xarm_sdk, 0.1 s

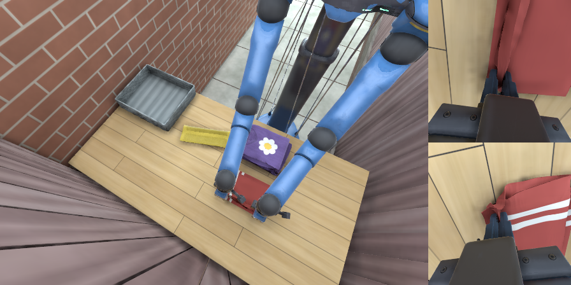R 658 -92 25, 1 0 -100, -100 -1 -1, 5. L 659 85 20, 1 0 -100, -100 -1 -1, 12. Base. Camera 821 -20 977, -35 -23 -91, -50 87 -3
right.set_servo_cartesian([658.3, -92.3, 25.2, -179.2, -0.1, -89.6])
right.set_gripper_position(44)
left.set_servo_cartesian([658.9, 84.7, 19.9, -179.4, 0.0, -89.6])
left.set_gripper_position(109)
base.move(0.0, 0.0, 0.0)

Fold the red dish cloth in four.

right.set_servo_cartesian([668.2, -93.0, 24.7, -177.3, 0.0, -89.6])
right.set_gripper_position(0)
left.set_servo_cartesian([668.7, 85.0, 19.4, -177.4, 0.1, -89.6])
left.set_gripper_position(65)
base.move(-0.1, 0.1, 0.0)
